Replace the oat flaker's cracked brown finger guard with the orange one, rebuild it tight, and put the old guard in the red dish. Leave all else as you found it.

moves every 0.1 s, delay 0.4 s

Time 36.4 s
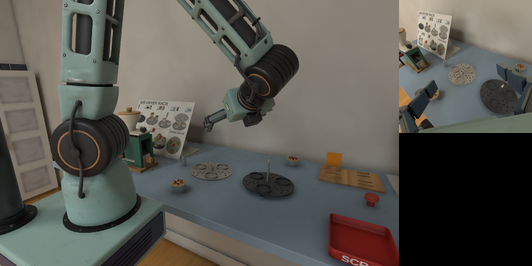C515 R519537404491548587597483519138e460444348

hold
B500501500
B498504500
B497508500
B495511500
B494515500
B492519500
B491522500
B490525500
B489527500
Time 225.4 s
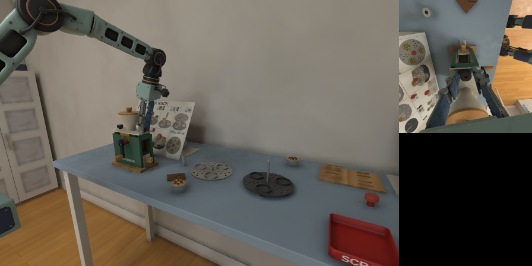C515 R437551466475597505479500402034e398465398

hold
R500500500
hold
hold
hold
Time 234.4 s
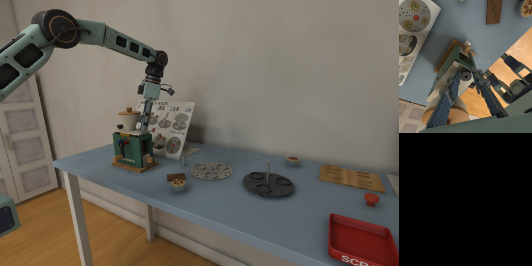C515 R437551467476597491533499405031e402471403

R500501498501524500487
R500501497501549501500
R500500496501559501500
R499500497499558501500
R499500498499558501500
R498500498499559501500
R497500499499559501490
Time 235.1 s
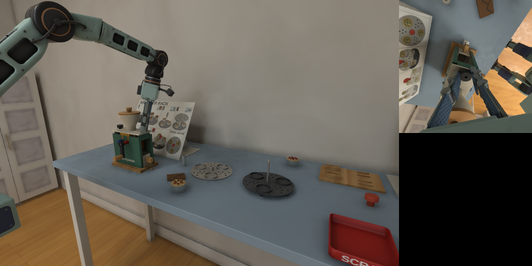C515 R437552466474597502497501400025e400466399

R498500499499555501505
R499500500499535501500
R500500500500510501510
R502500500500480501507e510506506
R502500500500454500500
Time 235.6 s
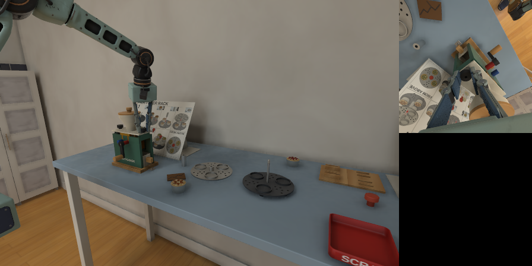C515 R436552465490596524409501458025e386454389

R503501502500443500500
R502501502500441500500
R501500503500442500500
R501501503500442499500
R501501503501442499500
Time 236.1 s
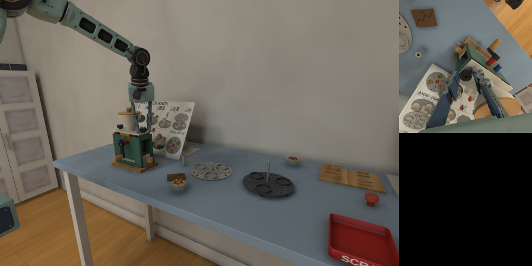C515 R436552465489597523411501454033e386455390

R500500503501446500494
R500500502500465500500
R499501501500492500486
R499500498500522500500
R500500497500547500500
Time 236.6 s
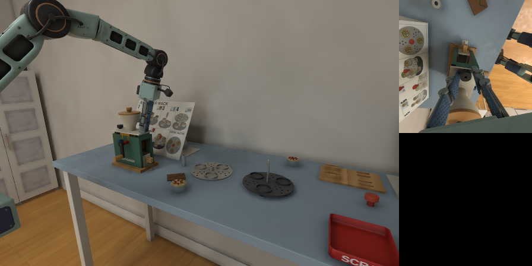C515 R437552466474597500502500400033e400467400

R500500497500558500500
R501500497500556501500
R502500497499536501500
R501500499499513501500
hold
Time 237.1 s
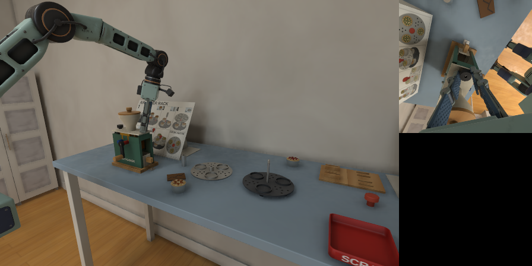C515 R436552466474597501499501400027e400467399

hold
R500500499499523500490e486492497
R499500498499541501500
R499500499500531501490
hold
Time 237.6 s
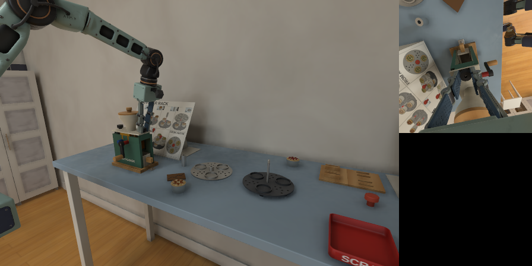C515 R436552466478596514448501414025e395460394

R500500500500503500500
hold
hold
hold
R499500499500522500500
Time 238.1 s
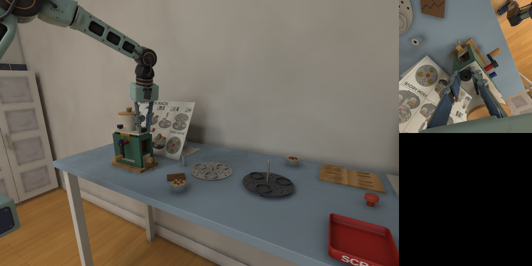C515 R436552465484596521420500440026e389456391

R498500499500540500500
R498500500500531500500
hold
hold
hold
R500501501500499500510
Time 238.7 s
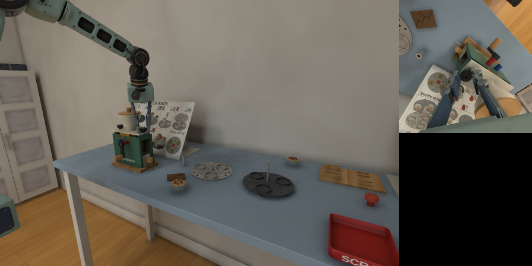C515 R436552464494596526404501472026e384453389

hold
hold
hold
R500500501500498500500
R500500501500495500500
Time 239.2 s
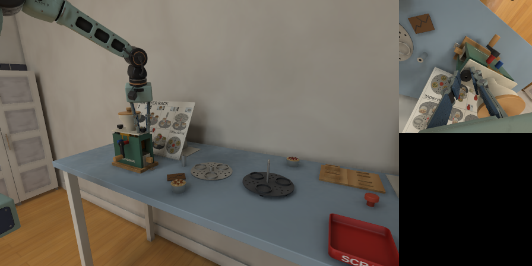C515 R436552465494596526403500476027e382453388

R500500500500489500500
R501499500500482500500
R502498500500476500500
R502497500500470500500
R507491497500468500505
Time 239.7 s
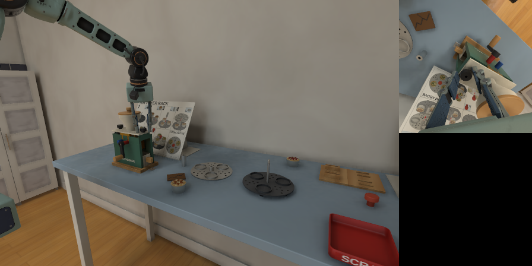C515 R436552465493596525404500471035e383453389

R514482492501471499500
R516482488503488499509
R514490486506510499500
R512497487507525498513
R511501488507530498500
